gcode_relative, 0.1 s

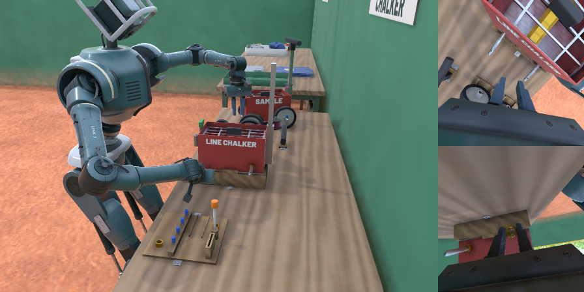R 371 -39 816, -5 81 -58, -100 -7 -1, 23. L 422 325 972, 5 -9 -100, -87 -50 0, 24. Base. Camera 734 -1207 1459, -23 89 -38, 97 25 0

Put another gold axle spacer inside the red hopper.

T1 G91 G1 X0.2 Y4.1 Z0.0 A0.0 B0.0 C0.0 S0.0
